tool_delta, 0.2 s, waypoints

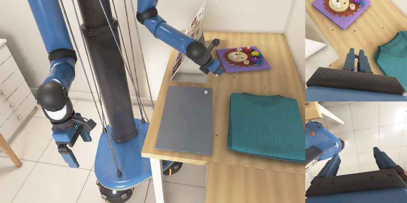R -278 617 471, 8 99 -6, -17 -5 -98, 94. L 254 682 941, 54 75 38, 54 4 -84, 14. Base. Camera 794, -5 67 74, 100 8 0

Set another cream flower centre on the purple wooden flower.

R501500500 L546515526522508489486 B500500500
